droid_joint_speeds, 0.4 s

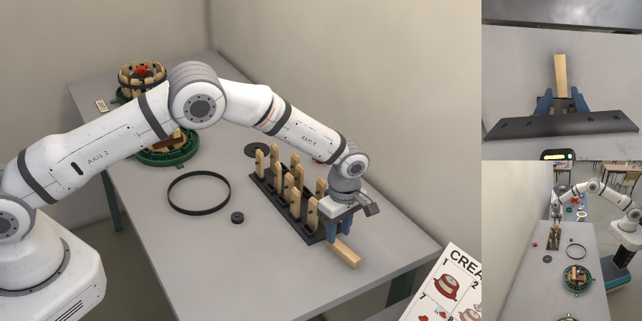R joints 37 61 68 0 52 -111, 601 -410 57, 0 0 -100, -96 27 0, 37. Torso joints 548. Base. Camera -175 -759 896, 62 51 -60, 62 -78 -2

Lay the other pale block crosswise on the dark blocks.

[0.00, 0.02, 0.00, 0.00, -0.02, 0.01, 0.66, -0.001, 0.000, 0.000, 0.000]
